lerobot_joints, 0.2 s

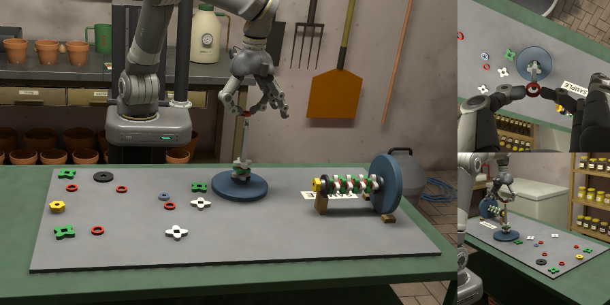R joints -20 18 13 76 -37 104 -110, 538 274 238, 0 -1 -100, -34 94 0, 23, tips 0 -25 157, 30 113 167, 0 21 160, -30 105 171. Torso joints 621. Base. Camera 1807 -28 713, -89 19 -41, 16 98 9
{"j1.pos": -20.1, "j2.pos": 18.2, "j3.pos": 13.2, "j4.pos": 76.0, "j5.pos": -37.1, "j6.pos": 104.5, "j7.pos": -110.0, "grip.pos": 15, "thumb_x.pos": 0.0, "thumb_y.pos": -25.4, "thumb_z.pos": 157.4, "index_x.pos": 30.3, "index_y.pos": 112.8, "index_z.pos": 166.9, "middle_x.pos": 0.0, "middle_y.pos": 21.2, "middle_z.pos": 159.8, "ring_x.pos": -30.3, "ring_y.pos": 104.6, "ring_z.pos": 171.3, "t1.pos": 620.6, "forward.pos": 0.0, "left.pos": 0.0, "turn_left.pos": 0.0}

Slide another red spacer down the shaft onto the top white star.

{"j1.pos": -20.3, "j2.pos": 19.1, "j3.pos": 13.3, "j4.pos": 75.1, "j5.pos": -37.1, "j6.pos": 104.2, "j7.pos": -109.8, "grip.pos": 6, "thumb_x.pos": 0.0, "thumb_y.pos": -23.2, "thumb_z.pos": 156.4, "index_x.pos": 30.3, "index_y.pos": 112.5, "index_z.pos": 167.2, "middle_x.pos": 0.0, "middle_y.pos": 16.7, "middle_z.pos": 157.4, "ring_x.pos": -30.3, "ring_y.pos": 104.5, "ring_z.pos": 171.4, "t1.pos": 620.6, "forward.pos": -0.2, "left.pos": 0.0, "turn_left.pos": 0.0}
